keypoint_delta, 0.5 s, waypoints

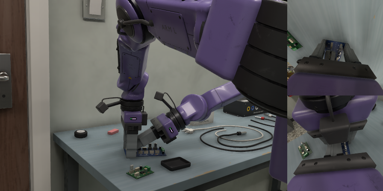R -11 292 800, -84 53 -14, -17 0 99, 3. L -27 313 809, 0 100 0, -17 0 98, 59. Camera 1125, 1 18 98, 100 -5 0

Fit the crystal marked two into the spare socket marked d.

R501491503500500503501501494 L500505500501500491498500510
